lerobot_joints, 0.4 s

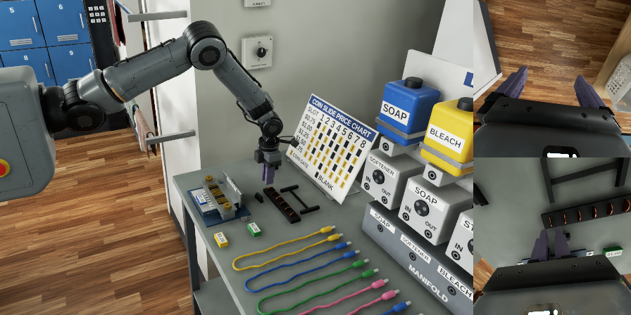R joints 20 119 -92 86 -21 31 -12, 46 -775 65, 0 1 -100, -100 0 0, 16. L joints 33 -12 -13 73 -9 -108 25, 579 58 33, 0 0 -100, 0 100 0, 94. Torso joints 558. Base. Camera -916 -289 786, 80 -31 -51, -37 -93 -1
{"right_j1.pos": 19.5, "right_j2.pos": 119.4, "right_j3.pos": -92.2, "right_j4.pos": 86.4, "right_j5.pos": -20.9, "right_j6.pos": 31.3, "right_j7.pos": -12.3, "right_grip.pos": 17, "left_j1.pos": 32.9, "left_j2.pos": -11.8, "left_j3.pos": -12.8, "left_j4.pos": 73.4, "left_j5.pos": -8.7, "left_j6.pos": -108.2, "left_j7.pos": 25.5, "left_grip.pos": 100, "t1.pos": 557.8, "forward.pos": 0.0, "left.pos": 0.0, "turn_left.pos": 0.0}

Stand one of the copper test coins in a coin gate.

{"right_j1.pos": 19.1, "right_j2.pos": 117.5, "right_j3.pos": -92.8, "right_j4.pos": 84.0, "right_j5.pos": -19.9, "right_j6.pos": 31.8, "right_j7.pos": -14.1, "right_grip.pos": 17, "left_j1.pos": 32.9, "left_j2.pos": -11.8, "left_j3.pos": -12.8, "left_j4.pos": 73.4, "left_j5.pos": -8.7, "left_j6.pos": -108.2, "left_j7.pos": 25.5, "left_grip.pos": 100, "t1.pos": 557.8, "forward.pos": -0.1, "left.pos": 0.1, "turn_left.pos": 0.0}
